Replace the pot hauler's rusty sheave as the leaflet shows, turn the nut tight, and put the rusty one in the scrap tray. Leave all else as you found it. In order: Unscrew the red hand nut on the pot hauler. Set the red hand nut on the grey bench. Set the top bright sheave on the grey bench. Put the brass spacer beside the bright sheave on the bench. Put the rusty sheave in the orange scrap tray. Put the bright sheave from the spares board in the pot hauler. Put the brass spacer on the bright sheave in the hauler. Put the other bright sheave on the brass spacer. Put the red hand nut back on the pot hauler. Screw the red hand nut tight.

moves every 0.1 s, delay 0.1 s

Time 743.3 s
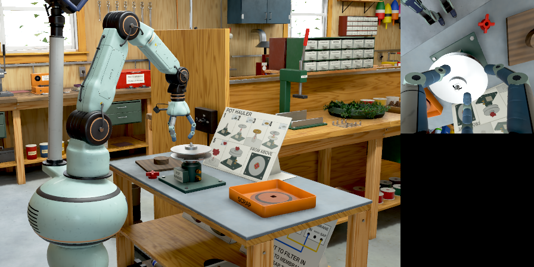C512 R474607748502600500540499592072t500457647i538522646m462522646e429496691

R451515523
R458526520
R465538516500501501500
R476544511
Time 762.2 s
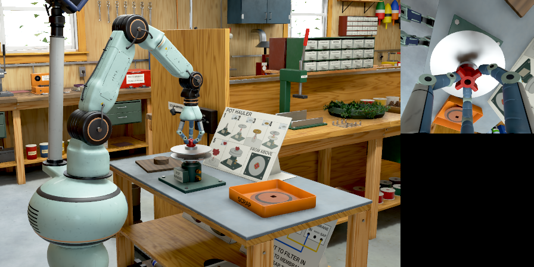C512 R489611741500600500591500541032t500480643i535511646m488509642e437499692

R498499505500526500500t500516491i453489479m514487488
R499498507500512499500
hold
R500498509
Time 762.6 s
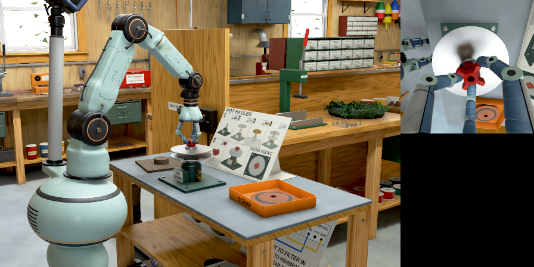C512 R489611739500600500600500506034t500483642i544501645m496512639e437499692

R500498509500505500500t500513492i449493479m510487490
Rt500505497i457496486m502491496
Rt500487503i475507497m484502505
Rt500475504i492516501m470510507
Rt500472504i495519501m466513507
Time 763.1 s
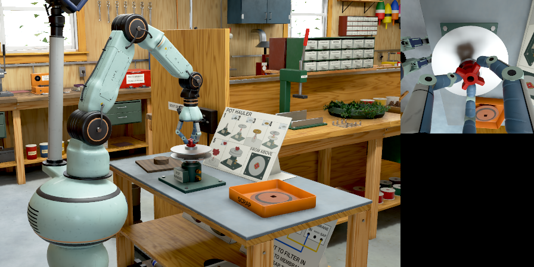C512 R489611739500600500600500506038t500481642i545502645m490513641e437499692

Rt500469505i493520501m474509504
Rt500469503i499509500m489503501
Rt500470502i500503500m498499500
Rt500481501
